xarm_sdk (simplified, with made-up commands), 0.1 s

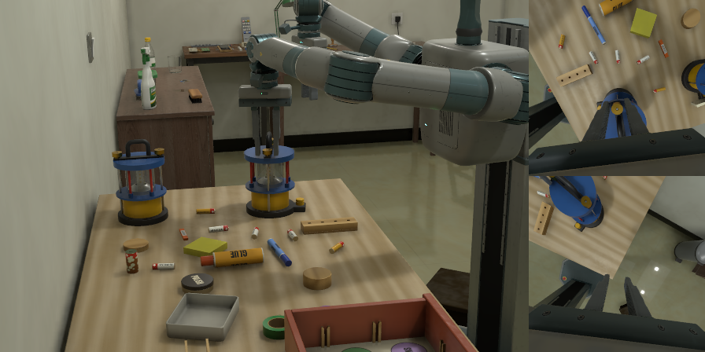R 383 -300 267, 0 0 -100, 16 -99 0, 35. L 587 -53 183, 0 0 -100, 93 -38 0, 35. Base. Camera 1108 1728 688, -26 -92 -30, -96 28 -3
right.set_servo_cartesian([382.7, -300.3, 266.7, -179.8, 0.0, 9.4])
right.set_gripper_position(233)
left.set_servo_cartesian([586.9, -53.3, 183.0, -179.7, -0.1, 67.8])
left.set_gripper_position(232)
base.move(0.0, 0.0, 0.0)

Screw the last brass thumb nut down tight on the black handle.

right.set_servo_cartesian([382.7, -300.1, 266.7, -179.8, 0.0, 9.4])
left.set_servo_cartesian([586.9, -53.4, 185.0, -179.7, -0.1, 68.0])
